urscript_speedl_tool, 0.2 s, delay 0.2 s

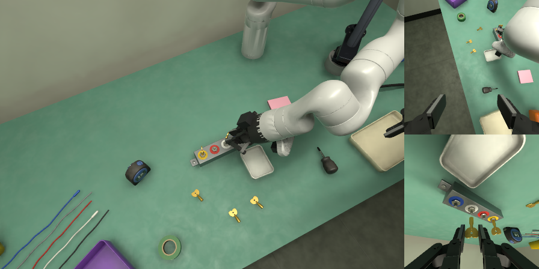R 57 627 318, -54 81 24, -43 -2 -90, 24. L 344 419 164, -40 92 -5, -13 0 99, 85. Camera 728, -5 89 46, 100 6 0

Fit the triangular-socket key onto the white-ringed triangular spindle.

speedl(in_tool([0.000, 0.000, 0.000, 0.00, 0.00, 0.00]), a=5) # right
rq_move(211) # right
speedl(in_tool([0.000, 0.000, 0.000, 0.00, 0.00, 0.00]), a=5) # left
rq_move(0) # left
